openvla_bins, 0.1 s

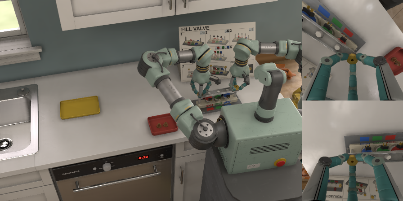R 429 -69 1816, 2 73 69, -94 -22 26, 21, tips 0 -19 146, 15 8 146, -17 9 146. L 242 -37 1786, 2 73 68, -12 68 -72, 21, tips 0 18 146, 16 -11 146, -16 -8 147. Base. Camera 1312, -2 -73 -69

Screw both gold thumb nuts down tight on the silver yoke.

128 128 128 128 126 126 42 128 126 128 129 129 128 127 129 128 128 128 128 128 126 126 43 128 129 128 129 127 128 127 127 128 128 128 128
